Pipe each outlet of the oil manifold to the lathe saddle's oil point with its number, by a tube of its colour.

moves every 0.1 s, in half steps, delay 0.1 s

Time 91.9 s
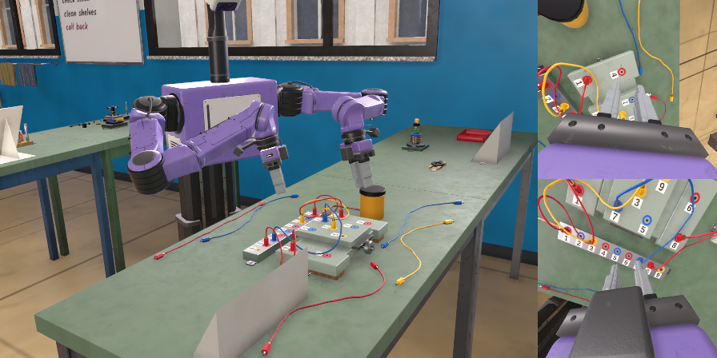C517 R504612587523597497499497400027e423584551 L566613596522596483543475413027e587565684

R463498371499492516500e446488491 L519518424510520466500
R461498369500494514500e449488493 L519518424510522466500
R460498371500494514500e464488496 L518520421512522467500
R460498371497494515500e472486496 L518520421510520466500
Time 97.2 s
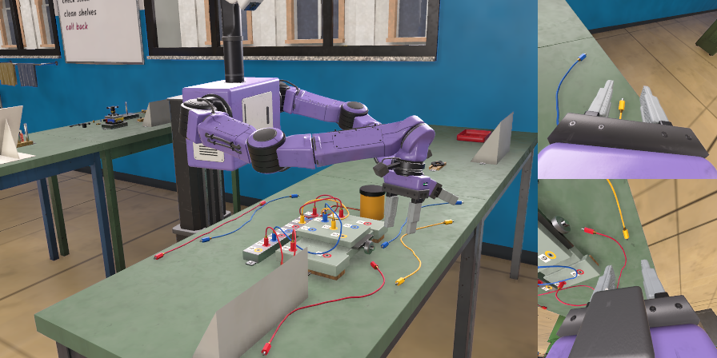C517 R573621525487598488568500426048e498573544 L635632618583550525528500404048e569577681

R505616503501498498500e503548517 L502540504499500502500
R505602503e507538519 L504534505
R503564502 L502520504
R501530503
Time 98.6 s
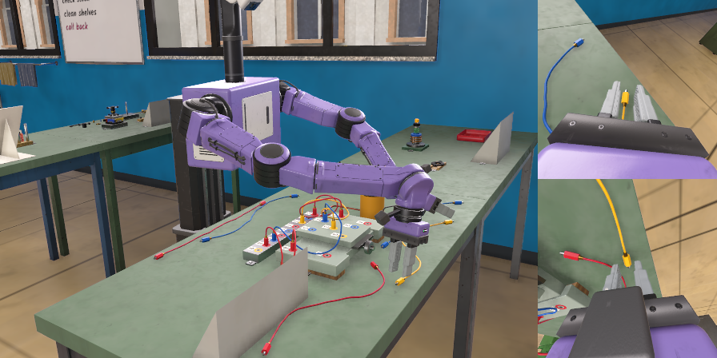C517 R575645525488598488571500430026e500582550 L635643619582550526530500405026e566581678

R500522500 L500524500e490518493
R499514502 L499514502
R500512500 L499510502
R500506500
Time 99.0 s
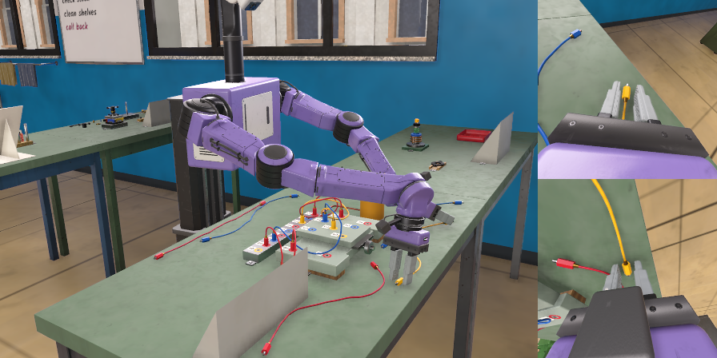C517 R575650525487598487571500430026e501583552 L635648619582550526530500405026e564584676

hold
L500500500
hold
hold
R500500500500500500474 L500500500500500500474
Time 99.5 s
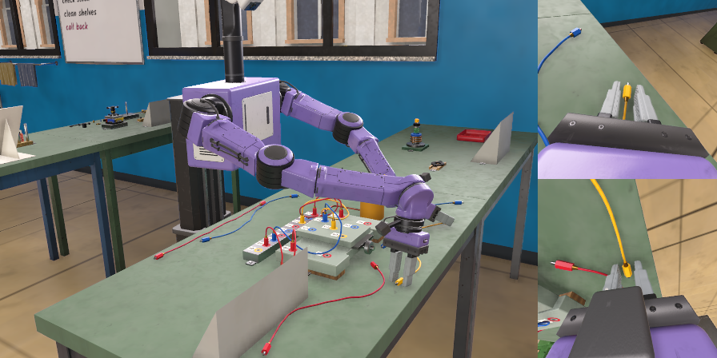C517 R575651525487598487571500430026e502583552 L635649619582550526530500405026e564585676

hold
hold
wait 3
R500496500
R498494499500498500500
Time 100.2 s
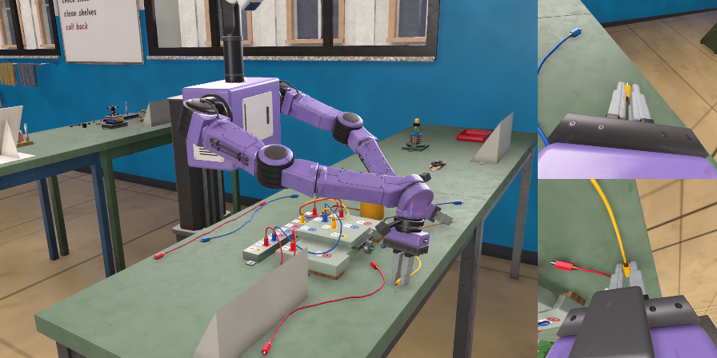C517 R575651525487598487571500430012e502583552 L635649619582550526530500405012e564585676

R494494491500486500500
R489498483500472500500
R486500477501464498500
R486500474503462499500e472510477
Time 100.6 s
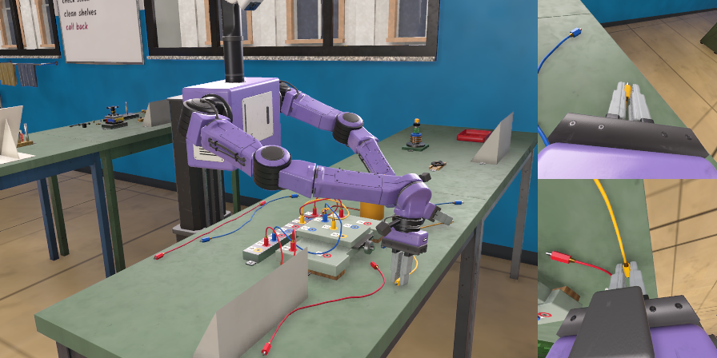C517 R574650523489598486578500438012e500583550 L635649619582550526530500405012e564585676

R486500474502462501500e473512483
R485500476500462500500e473510480
R485500476498462499500
R485502476500462500500
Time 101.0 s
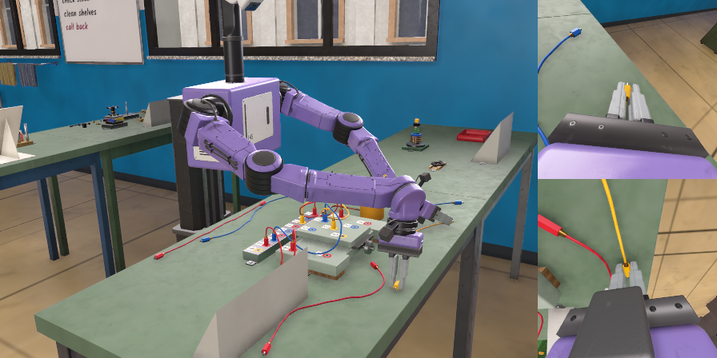C517 R571650519493599484591500459012e495585546 L635649619582550526530500405012e564585676

R485500476500460500500
R486500477500462500500
R491502485500474500500
R495504492500488500516
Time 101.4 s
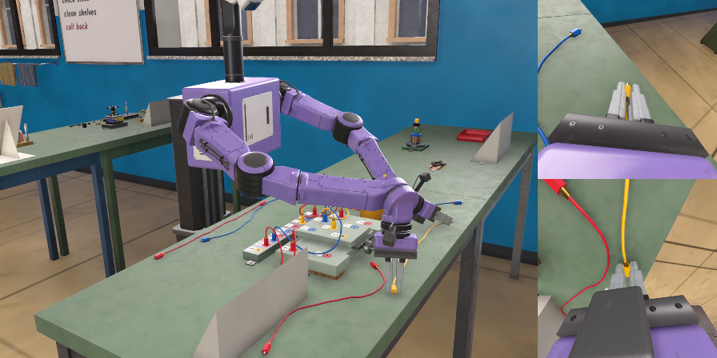C517 R569650514497598483598500482012e490585542 L635649619582550526530500405012e564585676

hold
R500502500
hold
hold
R500496500487500501500
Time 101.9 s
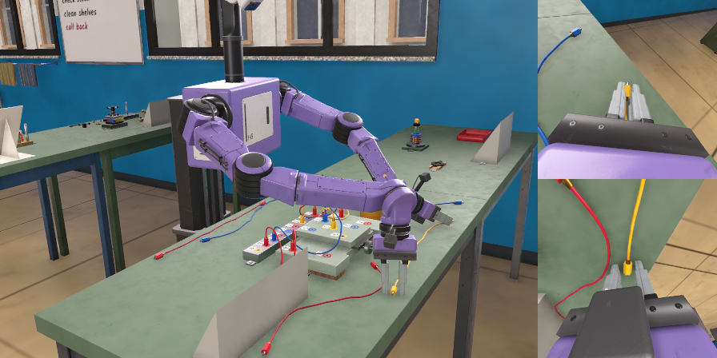C517 R569651514497598483599500485028e489585541 L635649619582550526530500405012e564585676

R501492503473500504500
R501490503462500506500e502506504
R501492503462500506500
R501494503462500506500
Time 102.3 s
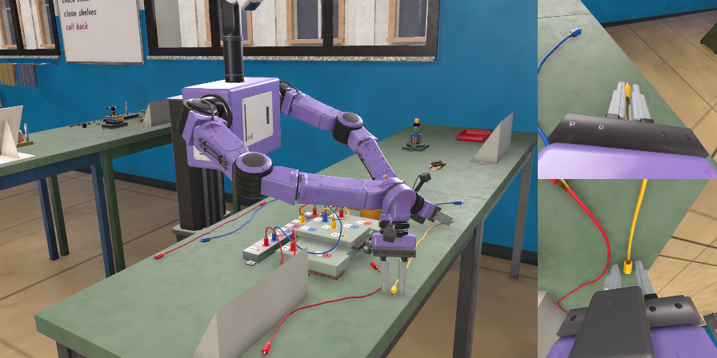C517 R569650514495594467599500485028e489585541 L635649619582550526530500405012e564585676

R500496500461500508500
R502496501460500507500
R502496501460500507500
R499496502461500505500e517512518
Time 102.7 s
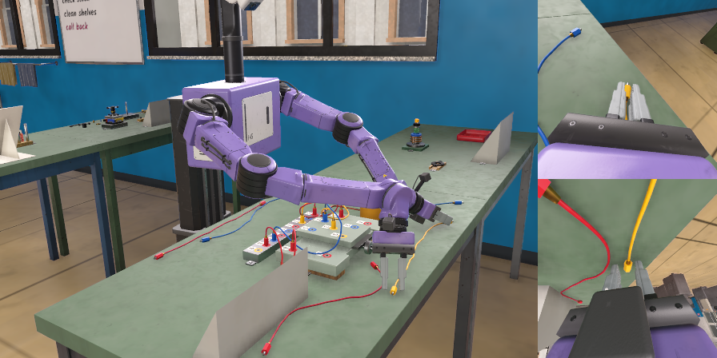C517 R569649514492585448599500485028e491586543 L635649619582550526530500405012e564585676

R500496500462500506500
R500498500462500506500
R500496500461500508500
R500496500460500507500
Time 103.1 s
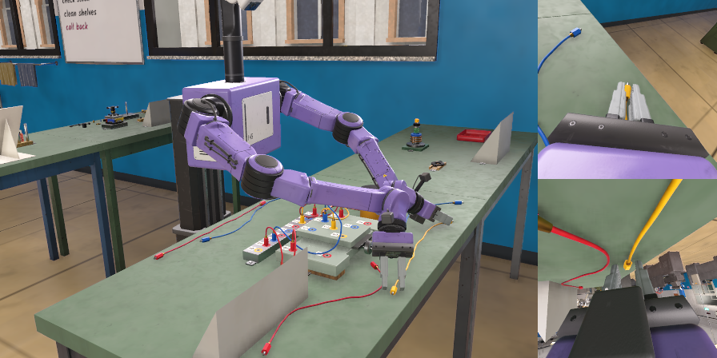C517 R569649514489569429599500485028e494588547 L635649619582550526530500405012e564585676

R500496500462500506500
R500500500475500502500e515520524
R500504500
R499506502497500501500
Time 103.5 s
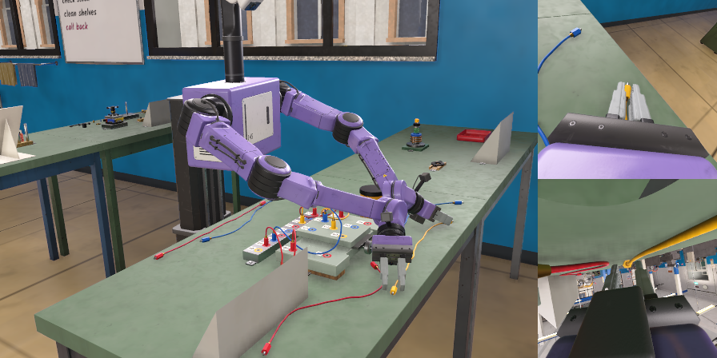C517 R569648514487551415599500485028e498590552 L635649619582550526530500405012e564585676

R500502500
hold
R500500500
hold
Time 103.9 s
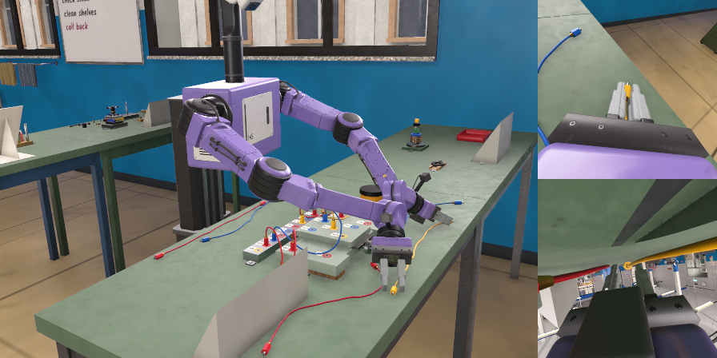C517 R569649514487550414599500485028e498591553 L635649619582550526530500405012e564585676

R500500500500502500500
R502500501500514500500
R502500504500526500500
R504500505500534500500
R505500508500534500500
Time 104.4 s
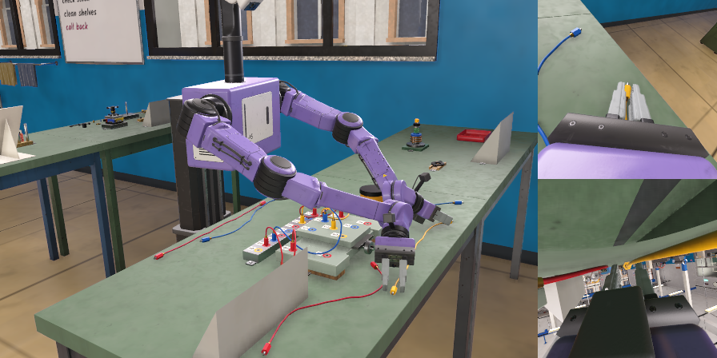C517 R569649514478550416597500475028e501591557 L635649619582550526530500405012e564585676

R503500507500524500500
hold
R499500502
hold
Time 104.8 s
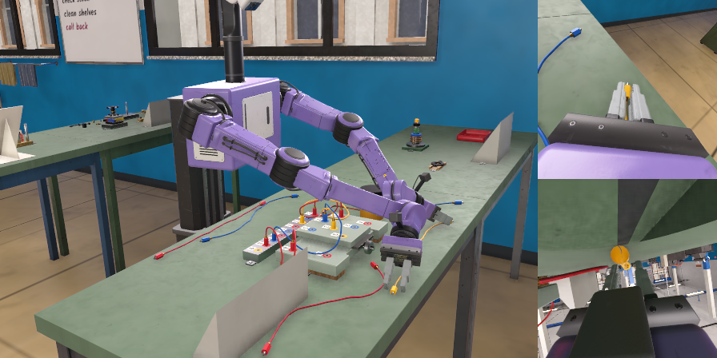C517 R569649515467550420592500462028e511589572 L635649619582550526530500405012e564585676

hold
hold
R500500500500500500472
hold
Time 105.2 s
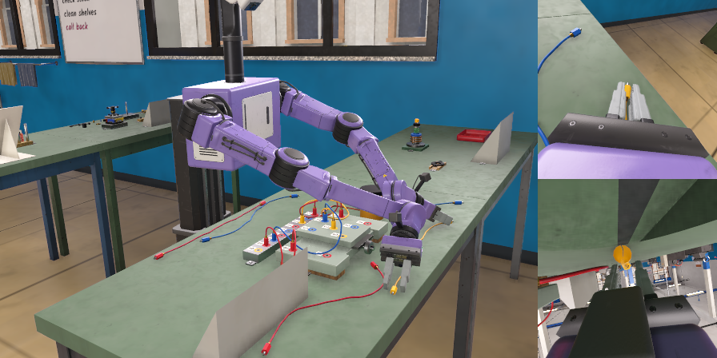C517 R569649515467550420593500462026e510589571 L635649619582550526530500405012e564585676

hold
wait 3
R500494500504498501500 L500492500498498503500
R501484498510496499500 L500484500495496508500
R499472497519494500500 L502470501488492514500
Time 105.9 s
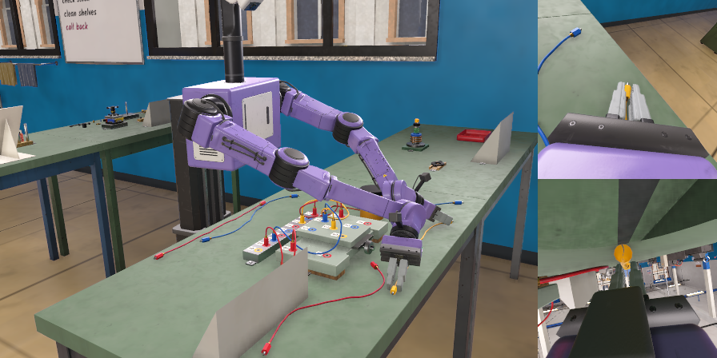C517 R569649515467551420593500462012e510589570 L635648619582551526530500405012e564585676

R496462499526490500500 L497462498484490521500
R483454508533488500500e441492411 L483456486480488527500
R466448519538486501500 L463456473476488532500
R447446530538486501500 L440456456475486534500e504480501
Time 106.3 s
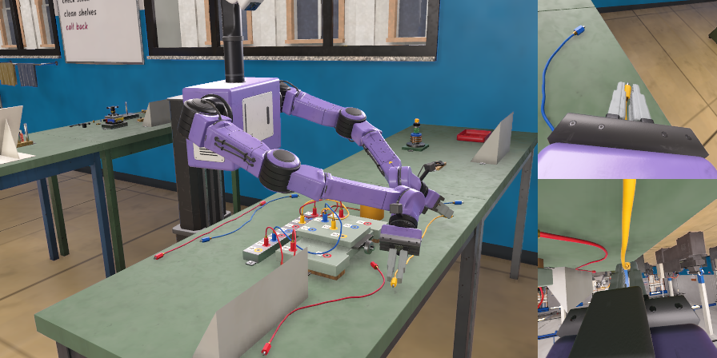C517 R569642516472562427595506468012e503587556 L634642618574562525536495407012e567580679

R434442536538484501500 L425456446475486534500e499484490
R424442543539484502500e413466421 L413458436475486534500e494486480
R418442549539484502500e416436424 L408458433476486532500e491484473
R412444555540486505500e417418429 L399460427475486534500e487486468
